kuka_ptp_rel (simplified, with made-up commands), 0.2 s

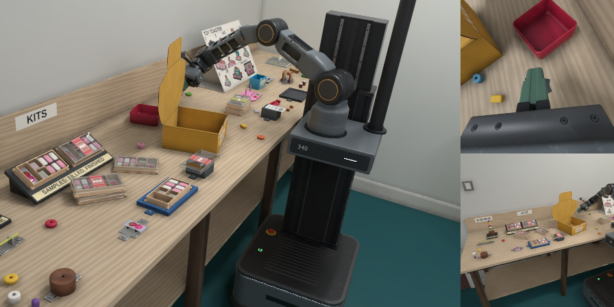R joints 103 58 68 61 68 61, 75 -605 105, 78 -22 -58, -27 -96 0, 0. Torso joints 462. Base. Camera 1757 235 747, -85 -30 -43, -38 92 11

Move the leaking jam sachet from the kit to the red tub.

PTP_REL {A1 -2.29, A2 4.34, A3 -7.29, A4 0.13, A5 0.34, A6 3.14}
